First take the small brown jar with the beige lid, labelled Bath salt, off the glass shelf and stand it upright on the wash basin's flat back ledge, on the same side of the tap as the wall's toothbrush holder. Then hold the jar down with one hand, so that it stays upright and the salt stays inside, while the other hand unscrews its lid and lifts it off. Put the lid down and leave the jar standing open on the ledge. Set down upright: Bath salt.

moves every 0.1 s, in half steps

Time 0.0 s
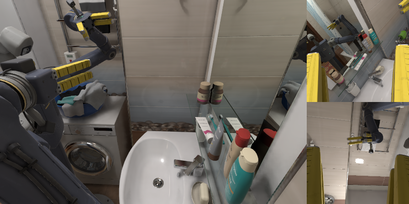C530 R441532346500507600400500500110e470610284 L443517433570507429433540438110e418567540

hold
R506500513494506502500
R516502534485516507500
R529502562476526512500
R541504583470534515500e487408469
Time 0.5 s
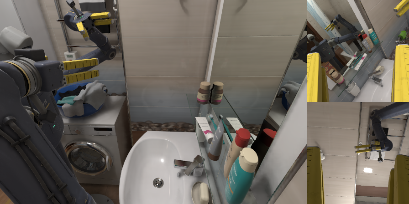C530 R445533355512520597401495513110e468603280 L443517433570507429433540438110e418567540

R552508595468540511500e495392488
R560514599468542509500e508390512
R565518599467540502500e517390533
R570520598466540494500e521390550
R574522597464538486500
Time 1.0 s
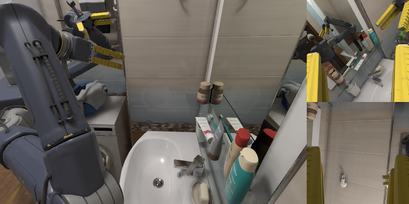C530 R462537381542548577412502547110e470574285 L443517433570507429433540438110e418567540

R577524594461534478500
R582528588456528469500
R587532581449524462500
R590534573443516457500
R595534566434506453500
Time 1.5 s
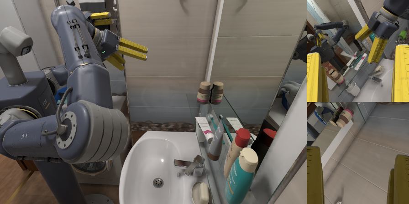C530 R484545402571557541430550551110e472548303 L443517433570507429433540438110e418567540

R596534558430498452500
R594532549426490453500
R590530544423484458500e487444556
R587530541421478462500e477438551
R585528538419472469500e476444546
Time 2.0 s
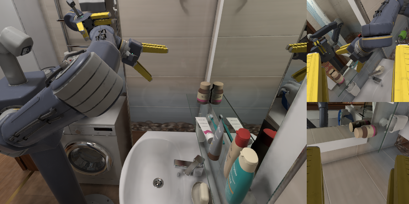C530 R508554414588545516455589493110e469532318 L443517433570507429433540438110e418567540

R582526535418468475500e486462543
R581528531418466483500e498482541
R581528531417464489500
R580528532419462500500
R582530532421460509500
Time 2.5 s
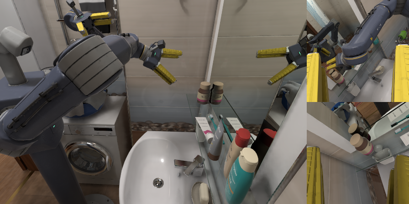C530 R530561422587547510476560424110e468526330 L443517433570507429433540438110e418567540

R585530533426462518500
R587528531434466527500
R581524531445474534500
R576524528457480539500
R566522525468486537500
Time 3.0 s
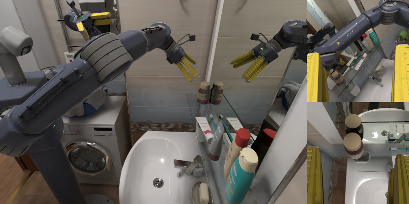C530 R551567429569573500489510401110e471528350 L443517433570507429433540438110e418567540

R558520525479490534500
R545514522488492526500
R531510515494494518500
R519506507498498510500
hold
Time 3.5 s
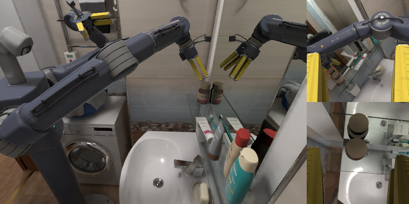C530 R560570433554584496493500400110e473535370 L443517433570507429433540438110e418567540

hold
hold
hold
R504506502500498500460
R511514501500498500460
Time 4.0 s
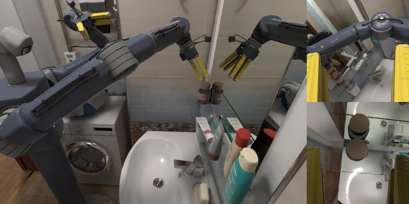C530 R560571433554584497494500400110e473536371 L443517433570507429433540438110e418567540

R517526499500500500460
R523532499500500500460
R527538498
R530542498
R530542498
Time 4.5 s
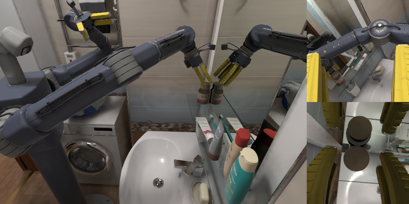C530 R567581433554584497494500400069e476542373 L443517433570507429433540438110e418567540

R526538499
R518526500
R513518500
R507508499
hold
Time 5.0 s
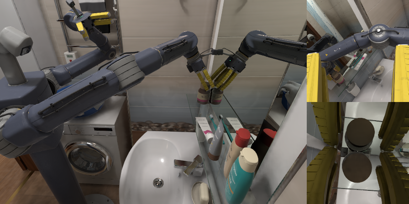C530 R570585433554584496493500400069e478547375 L443517433570507429433540438110e418567540

R506506500500500500500
R504506499500500500490
R504506499500500500490
R504506499500500500490
hold
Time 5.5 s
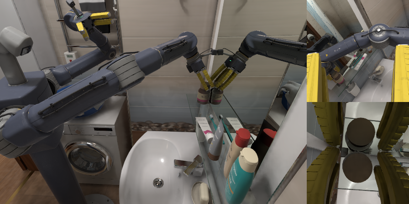C530 R570585433555583496493500400062e478547374 L443517433570507429433540438110e418567540

R506506498500500503468
hold
hold
R506506498500500500500
hold
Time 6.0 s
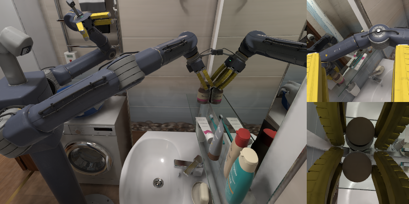C530 R570585434554584497493500400048e478547375 L443517433570507429433540438110e418567540

hold
hold
hold
R507502496
R507498496
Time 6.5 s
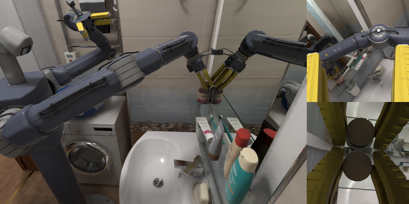C530 R570585433554584497493501400046e478547375 L443517433570507429433540438110e418567540

R506490495
R503480495
R503476495
hold
R505486496
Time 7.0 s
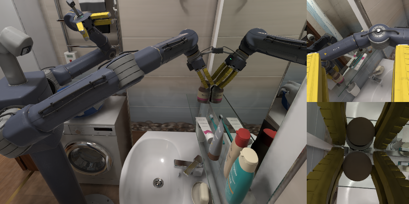C530 R570583433553585497493500400045e477546376 L443517433570507429433540438110e418567540

hold
hold
R489488493 L500508497506506485472
R471486490500502497500 L500518494511512467500
R444488487 L495532491517524446500
R425490485498504501500 L489546491518534432500
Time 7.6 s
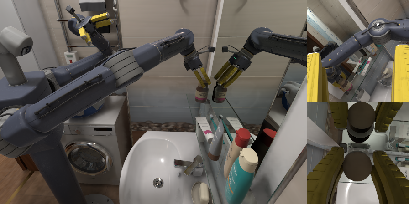C530 R564582431555583496492500400045e476541368 L443520432564498423438559447106e419577541

R412490483500506503500 L483560489512540430500
R406490482e484458438 L478568487501542436500
R411494481500504503500 L477570485486542449500e489678481
R422498482500506503500 L479572484470542465500e475668477
R429508484500508503500 L481570484460542484500e480672451
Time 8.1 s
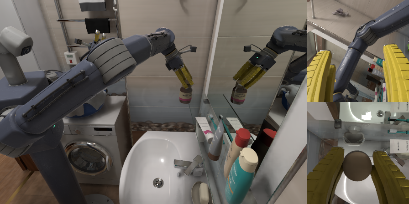C530 R542580427555583494488500401045e472530353 L437537428527470408460583462083e417620539

R438526482500510503500 L488568479450546509500e493692401
R452552478500512503500 L495562473446552532500e494690369
R469580476500514503500 L504548473452556551500
R483596477500516500500 L512532477461558562500
R492606478500518500500 L520520478470558567500
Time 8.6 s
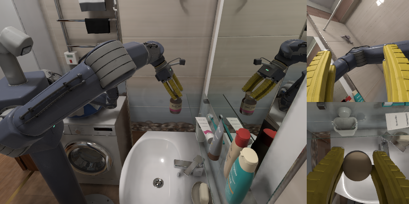C530 R531596422553584488477500403045e474533348 L437551423504437423422546458083e414660512

R498608479498518501500 L529518478476560568500
R503608476500516503500 L536518477480560566500
R511606473501514502500 L539518475483560567500
R520606470500512500500 L545520473484558568500
R525602471500510500500 L552526472486556570500
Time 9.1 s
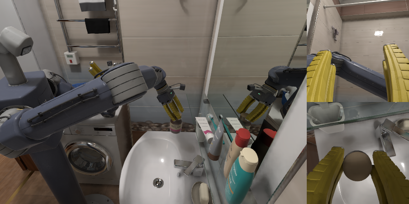C530 R533624415551584480464500407045e481547348 L446556416507427433401485506083e414669499

R529600470500510500500e528572492 L557536468488556573500
R535594470500510500500e525572492 L561544464488554573500
R541586471500510500500e521566498 L563558460487548574500
R548574473502508499500e516556500 L563574457488542576500
R549560477 L563592457488532578500
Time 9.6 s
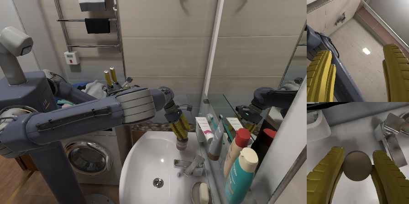C530 R543648407549584476456500410045e487564347 L462569406525429435444434550083e413670498

R544546484500504500500 L562604458486518577500
R531534490 L558614464488502576500
R519526494 L556620471492488575500
R507520499 L553622476501476572500
R503514500 L550622479511470569500
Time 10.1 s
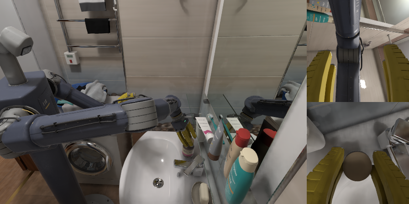C530 R551658405548584475454500411045e489572349 L477598398566453442495420560083e409674498

R498510501 L548622483521468566500
R500506500 L545620485530468564500
R498502501 L542620488543468560500
R500502500500500500517 L540616492555468556500
L543610501567470548500
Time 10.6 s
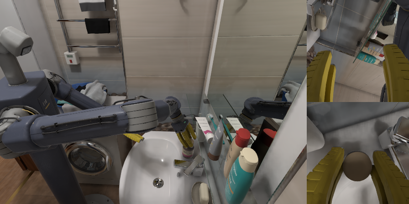C530 R550659405548584475454500411045e489573349 L489630394591511461527411537083e416673486

L545600507576474540500
L549590511584478531500
R499502498500502500500 L548578514589484522500e544466434
R499500498500506500500 L548568517593490511500e544460453
R502502499500512500500 L548562517595496504500e542456469
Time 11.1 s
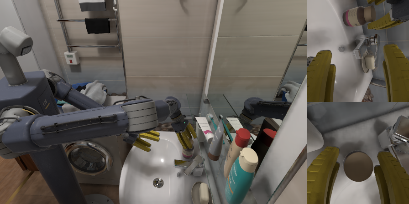C530 R550659405548584474452500412064e489573349 L501653397588547501546414476083e427665469

R502502496501520502500 L545556517592500498500e540454482
R502502496501526502500 L545550519591506496500e540450495
R502500496500530500500 L545546525590510495500e541444505
R502502496500530500500 L547544528590514495500
R502502496500522500500 L547540528583520496500
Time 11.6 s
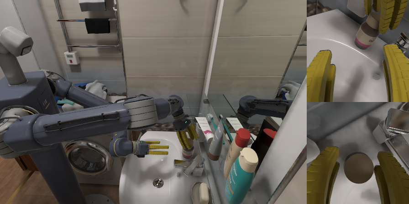C530 R551660404540584465434500425064e489575356 L513666402591528530540459418083e437651468

R500502497500516500500 L546538527572522499500
L537530522554520504500
L524524513535514507500
L512512505518508506500e514472507
hold
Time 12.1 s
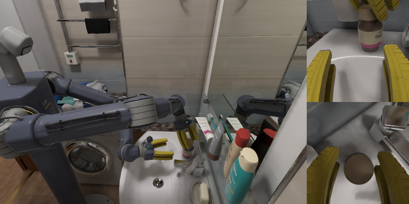C530 R551660403537584462429500430064e489576358 L521674407595517526527500404083e443640472

hold
hold
R499500498501500502494 L512502498499504498500
L524506498500506494500
R499500496 L541510496501510492500
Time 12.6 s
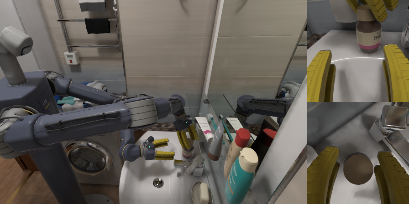C530 R551660403537585462429500430064e489576357 L524674407596516524524500403083e444638471

R499500498500502500500 L554512496501514489500
R499500498 L563514497501518489500
L566514494501520489495
L564510495501520489500e512472480
L557508496501518492500
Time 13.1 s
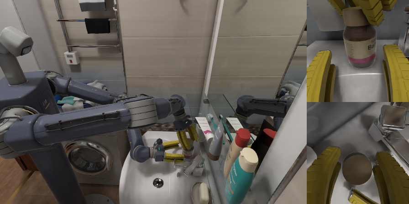C530 R551660403537585462428500431059e489575357 L539678406599505510510499401083e447632467

L550504497500516494500
L540504498500514494500
L531504497499512496500e496508495
R500500500500500500473 L521502498499508498466e496512501
L510502499500504500500
